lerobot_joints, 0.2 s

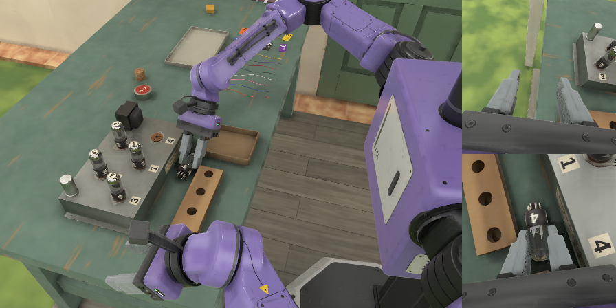R joints 108 49 62 104 -50 -48 160, 538 -101 22, 18 56 -81, 95 -30 0, 27. L joints 97 78 91 130 -108 -66 -108, 554 248 152, 81 -14 -57, -17 -99 0, 54. Torso joints 614. Camera 351 507 697, 10 -69 -72, -99 -14 0
{"right_j1.pos": 107.9, "right_j2.pos": 49.2, "right_j3.pos": 62.1, "right_j4.pos": 103.6, "right_j5.pos": -49.5, "right_j6.pos": -48.0, "right_j7.pos": 159.5, "right_grip.pos": 29, "left_j1.pos": 97.1, "left_j2.pos": 77.7, "left_j3.pos": 90.7, "left_j4.pos": 129.9, "left_j5.pos": -107.6, "left_j6.pos": -66.4, "left_j7.pos": -107.6, "left_grip.pos": 57, "t1.pos": 613.5}

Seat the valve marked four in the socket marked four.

{"right_j1.pos": 108.6, "right_j2.pos": 49.2, "right_j3.pos": 62.1, "right_j4.pos": 103.8, "right_j5.pos": -49.3, "right_j6.pos": -48.6, "right_j7.pos": 159.7, "right_grip.pos": 0, "left_j1.pos": 97.1, "left_j2.pos": 77.7, "left_j3.pos": 90.7, "left_j4.pos": 130.0, "left_j5.pos": -107.6, "left_j6.pos": -66.3, "left_j7.pos": -107.6, "left_grip.pos": 57, "t1.pos": 613.5}
